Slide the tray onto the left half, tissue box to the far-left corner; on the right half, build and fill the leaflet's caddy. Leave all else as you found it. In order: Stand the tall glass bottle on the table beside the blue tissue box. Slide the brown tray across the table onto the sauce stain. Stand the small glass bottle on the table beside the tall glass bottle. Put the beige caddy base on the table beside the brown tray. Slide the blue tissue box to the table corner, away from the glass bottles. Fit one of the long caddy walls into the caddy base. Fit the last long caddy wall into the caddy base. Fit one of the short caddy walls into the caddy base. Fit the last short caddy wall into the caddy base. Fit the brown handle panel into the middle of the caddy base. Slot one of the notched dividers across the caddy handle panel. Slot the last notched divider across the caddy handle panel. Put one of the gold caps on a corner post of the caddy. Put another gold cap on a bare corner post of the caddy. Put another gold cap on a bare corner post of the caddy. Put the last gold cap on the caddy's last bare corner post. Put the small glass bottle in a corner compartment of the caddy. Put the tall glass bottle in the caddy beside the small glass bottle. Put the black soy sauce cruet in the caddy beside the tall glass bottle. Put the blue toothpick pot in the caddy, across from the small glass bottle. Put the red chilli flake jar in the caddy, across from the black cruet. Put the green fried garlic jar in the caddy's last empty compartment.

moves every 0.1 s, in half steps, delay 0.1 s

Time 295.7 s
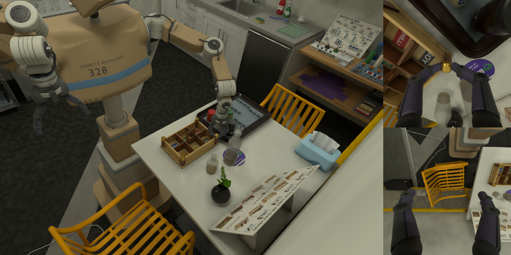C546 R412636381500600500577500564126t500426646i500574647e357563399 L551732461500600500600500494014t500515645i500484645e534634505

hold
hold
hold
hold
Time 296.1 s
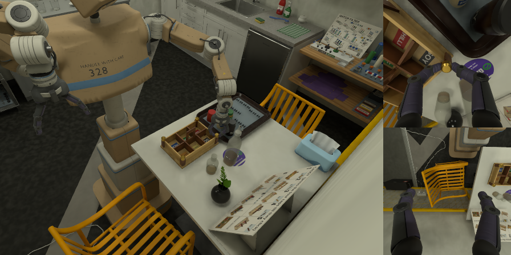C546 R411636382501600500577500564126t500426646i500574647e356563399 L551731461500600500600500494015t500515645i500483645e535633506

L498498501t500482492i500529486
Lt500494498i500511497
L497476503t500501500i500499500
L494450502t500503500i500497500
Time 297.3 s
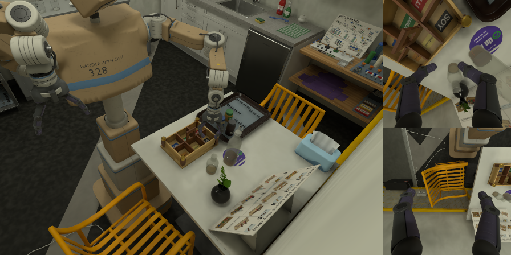C546 R411636382500600500577500564126t500426646i500574647e357563399 L537713437499599485600500494043t500530646i500470646e532626499

L516488414483500500500
L524490428487500499500
L523492450489500500500
L518494469493500498500
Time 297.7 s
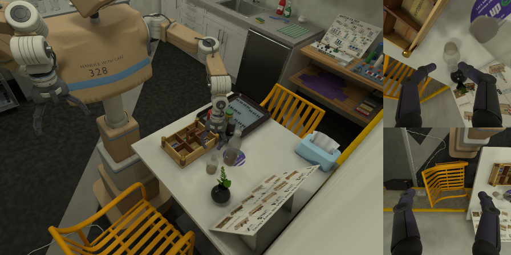C546 R411636381500600500577500564126t500426646i500574647e356563399 L541711421498597476600501494044t500530646i500470646e526627488

L510496487
hold
hold
hold
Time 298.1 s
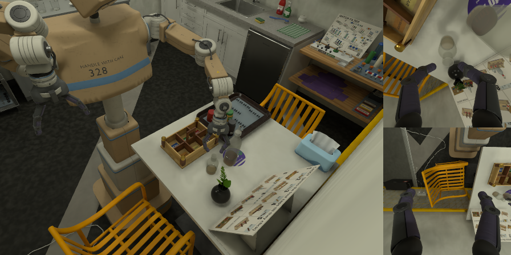C546 R411636382501600500577500564126t500426646i500574647e356563399 L542711419499597474600500494044t500530646i500470646e524627486

hold
hold
L498498507
hold
hold
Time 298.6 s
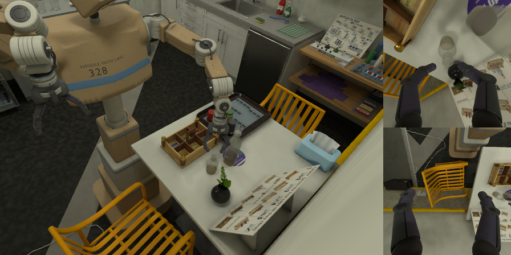C546 R411636381501600500577500564126t500426646i500574647e356563399 L542711420499597474600500494044t500530646i500470646e524627487

L498498505
hold
L497500503
L498510501
L497524497
L497532493
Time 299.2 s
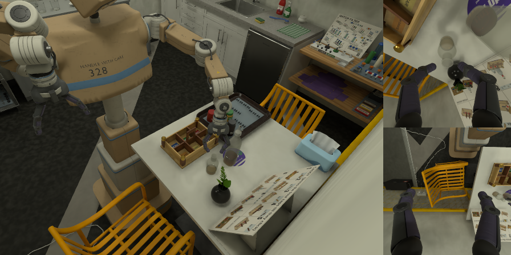C546 R411636382501600500577500564126t500426646i500574647e356563399 L543713419499597474600500494044t500530646i500470646e523629485

L497536493
L498532494
L497522497
L496510500
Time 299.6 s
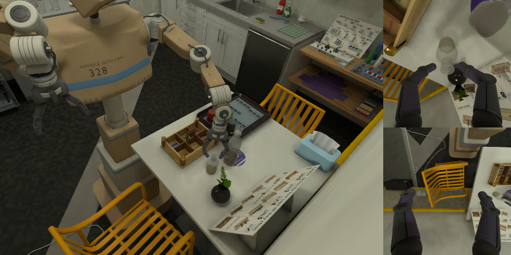C546 R411636381500600500577500564126t500426646i500574647e356563399 L543720417498597474600500494044t500530646i500470646e517634480

hold
hold
hold
hold
L497496508
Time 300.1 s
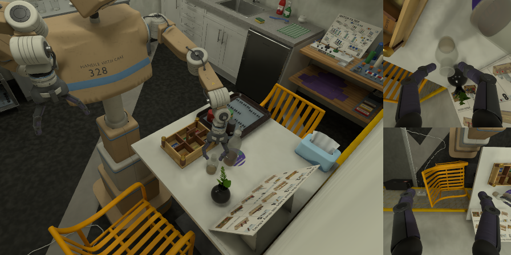C546 R411636381501600500577500564126t500426646i500574647e356563399 L543721416499597474600500494044t500530646i500470646e516634479

hold
L495494509
hold
L497496508
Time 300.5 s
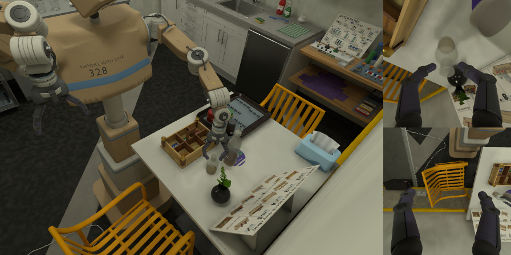C546 R411636381501600500577500564126t500426646i500574647e356563399 L542721417499597474600500494044t500530646i500470646e517634480

hold
Lt500494500i500505501
Lt500488500i500511501
Lt500488500i500512500
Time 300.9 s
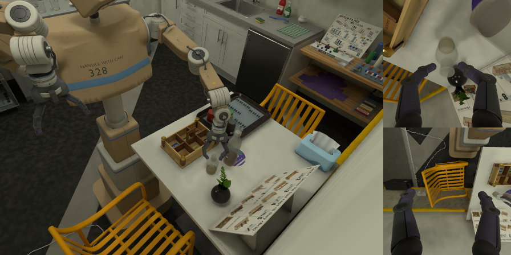C546 R411636381501600500577500564126t500426646i500574647e356563399 L543721417499597474600500494039t500528646i500472647e517634480

Lt500498500i500505500
Lt500496498i500507497
Lt500490496i500514495
L496496506t500483494i500522491
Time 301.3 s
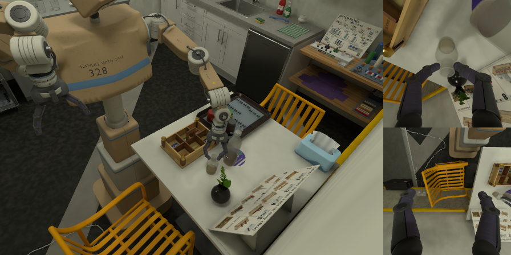C546 R411636381501600500577500564126t500426646i500574647e356563399 L543721417499597474600500494025t500521646i500479646e517634480

hold
hold
Li500522491
hold
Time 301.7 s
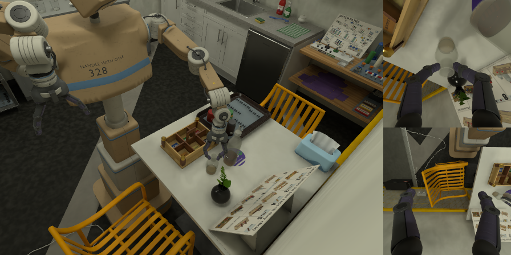C546 R411636381501600500577500564126t500426646i500574647e356563399 L543721417499597474600500494022t500519646i500480646e517634480

hold
L496492506
L496480506
L495464509
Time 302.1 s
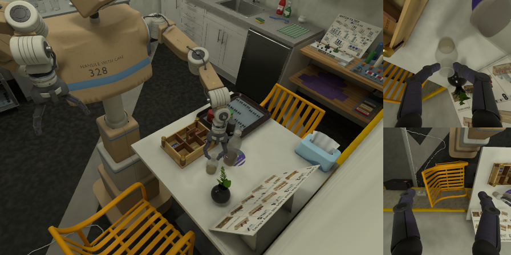C546 R411636381501600500577500564126t500426646i500574647e356563399 L543721417499597474600500494022t500519646i500480646e518633480

L486448514
L472438522
L454434531e544458545
L436436540
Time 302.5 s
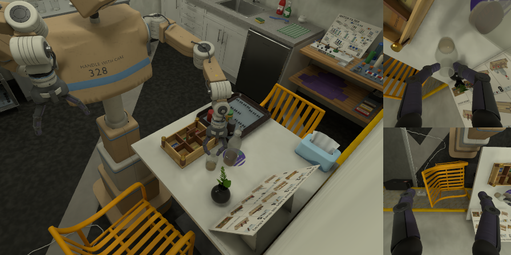C546 R411636381501600500577500564126t500426646i500574647e356563399 L539711419499597474600499494022t500519646i500480646e526626489

L426446546
L419454547
L418462547
L418466547e512480521
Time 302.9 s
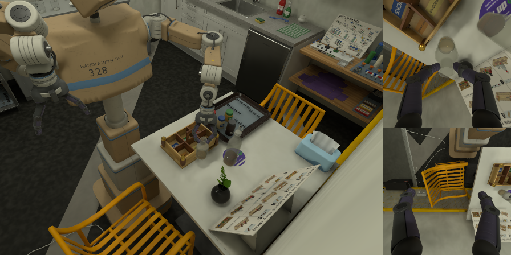C546 R411636382501600500577500564126t500426646i500574647e356563399 L525701427500596473600499494022t500519646i500480646e532622498

L425476544e508474514
L434488541e502480506
L448502531
L463512521
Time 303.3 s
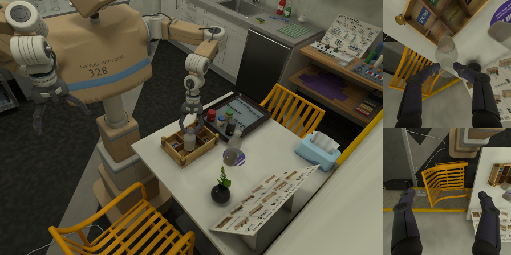C546 R411636382501600500577500564126t500426646i500574647e357563399 L511697435500596473600499494022t500519646i500480646e533618500

L481518512
L491518506
L497510503501500502500
hold
